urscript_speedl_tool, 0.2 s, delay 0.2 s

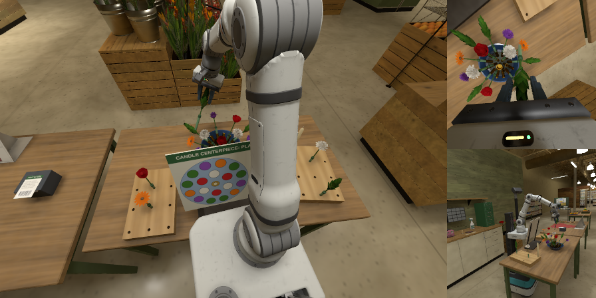R -79 459 601, -23 97 4, -92 -23 31, 37. Base. Head -14 54. Camera 830, 0 81 59, 100 0 0

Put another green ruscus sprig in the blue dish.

speedl(in_tool([-0.201, -0.108, 0.021, -0.21, 0.18, -0.11]), a=5)
rq_move(174)
set_base([0.000, 0.000, 0.00])
set_head([0.00, 0.00])
